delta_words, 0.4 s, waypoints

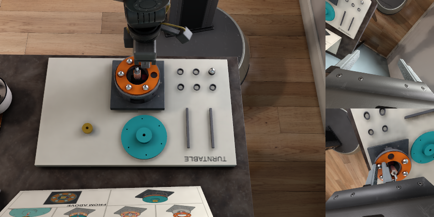R -17 719 411, 0 100 0, 2 0 -100, 14. L 381 461 305, 0 100 0, 92 0 38, 110. Camera 1564, 3 93 37, 100 -3 0

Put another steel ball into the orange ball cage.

R right 1 away 1 tipaway 0 open 10 L right 1
